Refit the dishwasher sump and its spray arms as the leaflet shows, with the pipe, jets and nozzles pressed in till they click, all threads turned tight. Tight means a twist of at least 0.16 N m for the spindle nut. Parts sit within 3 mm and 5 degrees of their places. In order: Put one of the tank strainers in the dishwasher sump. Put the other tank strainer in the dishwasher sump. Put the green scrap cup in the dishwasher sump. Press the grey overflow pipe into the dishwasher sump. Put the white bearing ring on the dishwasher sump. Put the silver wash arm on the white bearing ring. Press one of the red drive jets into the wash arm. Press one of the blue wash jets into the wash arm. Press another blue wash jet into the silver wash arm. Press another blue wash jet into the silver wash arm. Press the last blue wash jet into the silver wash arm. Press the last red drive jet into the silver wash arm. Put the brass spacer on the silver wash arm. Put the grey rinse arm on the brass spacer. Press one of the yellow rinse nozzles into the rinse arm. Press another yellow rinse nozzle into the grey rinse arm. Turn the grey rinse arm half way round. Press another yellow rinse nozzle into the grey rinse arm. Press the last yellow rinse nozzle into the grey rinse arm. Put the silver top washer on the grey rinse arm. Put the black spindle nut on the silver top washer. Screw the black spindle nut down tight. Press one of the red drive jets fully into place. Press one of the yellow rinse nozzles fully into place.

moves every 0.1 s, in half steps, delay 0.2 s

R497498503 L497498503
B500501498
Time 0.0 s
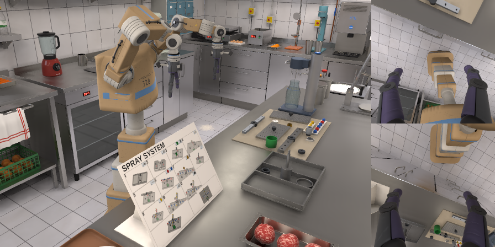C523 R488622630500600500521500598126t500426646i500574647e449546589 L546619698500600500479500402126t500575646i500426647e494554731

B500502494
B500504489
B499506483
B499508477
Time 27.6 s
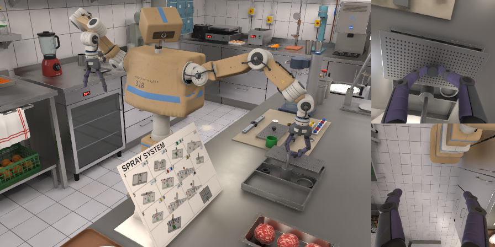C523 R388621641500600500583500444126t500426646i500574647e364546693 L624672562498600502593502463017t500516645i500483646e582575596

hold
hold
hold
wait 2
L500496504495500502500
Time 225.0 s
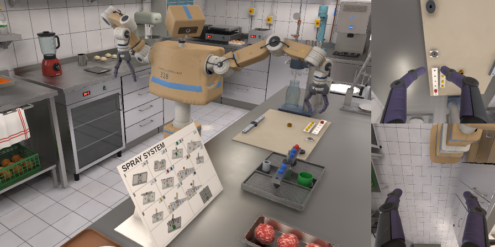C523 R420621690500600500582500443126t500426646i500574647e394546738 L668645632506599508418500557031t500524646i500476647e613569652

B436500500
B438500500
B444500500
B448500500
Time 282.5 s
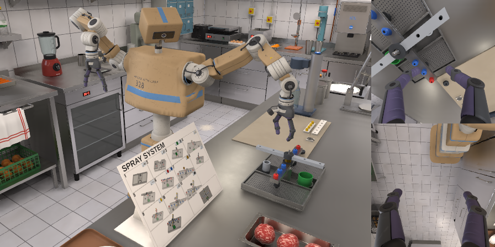C523 R388622642500600500583500444126t500426646i500574647e364546693 L609650566506600504455499590052t500534646i500466647e582565610

L516532533501478498500
L505524513
hold
hold
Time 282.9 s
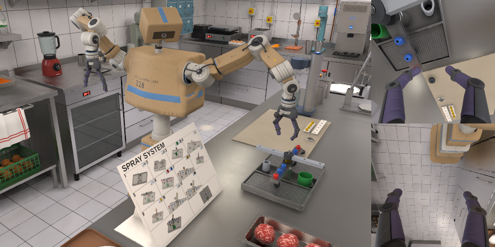C523 R388621642500600500583500444126t500426646i500574647e365546693 L615656576507600506435500576052t500534646i500466647e585567618

hold
hold
hold
hold
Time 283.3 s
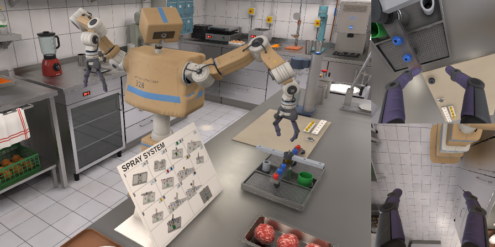C523 R388622642500600500583500444126t500426646i500574647e364546693 L615657576507600507435500576052t500534646i500466647e586567617

L500498500
hold
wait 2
B498500500
B491500500
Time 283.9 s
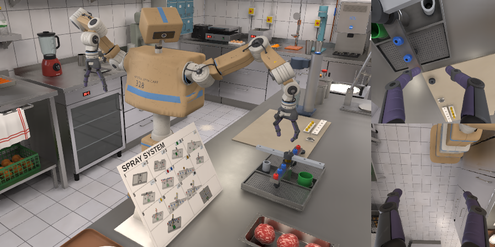C523 R388622642500600500583500444126t500426646i500574647e364546693 L615657576507600507435500576052t500534646i500466647e586567617

B482500500
L501496507 B471500500
B462500500
B453500500
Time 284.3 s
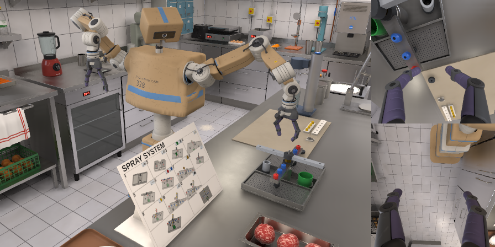C523 R390622644500600501583500444126t500426646i500574647e367546696 L617657579508599507435500576052t500534646i500466647e588567620

B445500500
B440500499
B434500499
B431500500
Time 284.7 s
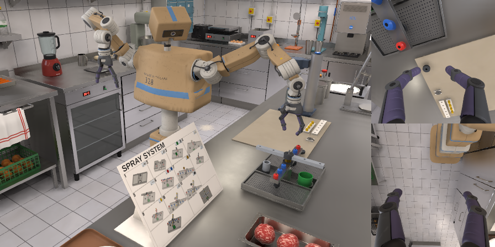C523 R401621660500600500583500444126t500426646i500574647e377546712 L628657595507600507435500576052t500534646i500466647e599567636

B430500500
B431500500
B430500500
B435500500
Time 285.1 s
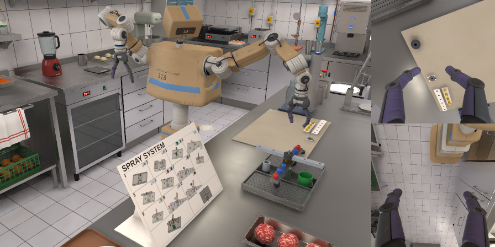C523 R417621684500600500583500444126t500426646i500574647e393546735 L644657618507600507435500576052t500534646i500466647e614567659

B438500500
B445500500
B451500499
B461500499
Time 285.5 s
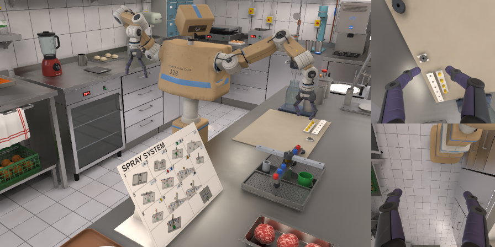C523 R433621707500600500583500444126t500426646i500574647e409546758 L659657641507600507435500576052t500534646i500466647e630567682

B470500500
B480500500
B490500500
hold
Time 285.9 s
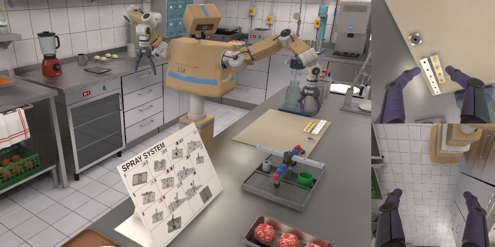C523 R443621722500600500583500444126t500426646i500574647e419546773 L669657656507600506435500576052t500534646i500466647e640567696

hold
hold
hold
hold
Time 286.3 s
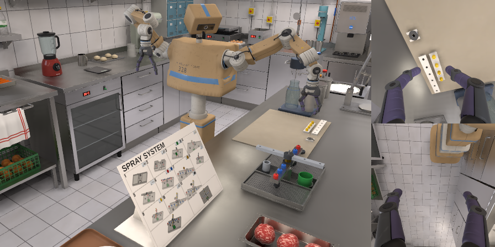C523 R444622724500600500583500444126t500426646i500574647e420546775 L670657657507600507435500576052t500534646i500466647e641567698

L503514508t500492500i500508500
L503532508t500488500i500512500
L505544509t500492500i500508500
L506548511t500493498i500511497
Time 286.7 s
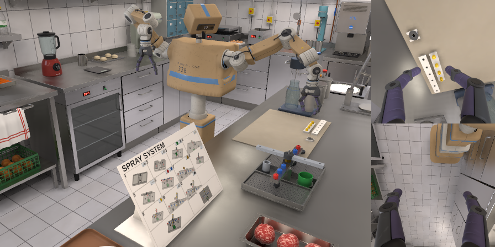C523 R444621724500600500583500444126t500426646i500574647e420546775 L671658658507600507435500576050t500533646i500467647e642568698

L507552514t500498500i500504500
L507552514t500491498i500512497
L506550511t500500501i500499501
L505546509t500492498i500511497
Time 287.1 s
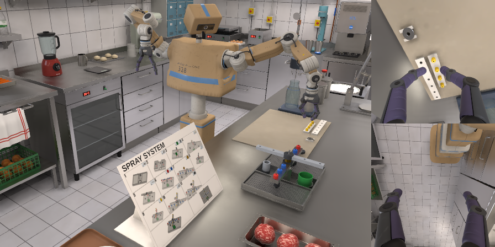C523 R444622723500600500583500444126t500426646i500574647e420546775 L672669659507600507435499576027t500522645i500479645e644574698

L502542505t500504501i500495502
L500532504
L498524504498500499500
L498518504
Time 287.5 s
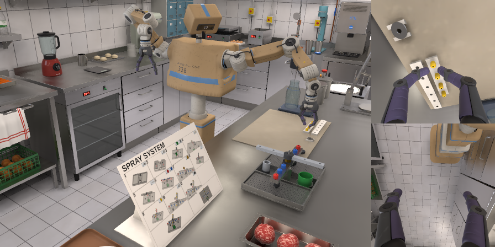C523 R444621724500600500583500444126t500426646i500574647e420546775 L673680660507600507435499576015t500517644i500485645e646579697

L499510502
hold
hold
hold
